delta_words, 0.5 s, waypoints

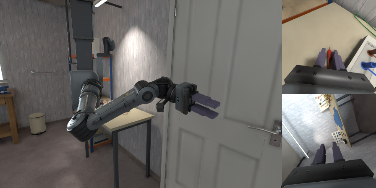R 210 123 391, 58 16 -80, 11 96 27, 25. L -520 533 1844, 19 67 72, 97 0 -25, 25. Base. Camera 1355, 0 20 98, 100 -2 0

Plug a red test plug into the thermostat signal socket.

R right 0 L down 1 tipaway 0 close 25 B500500500
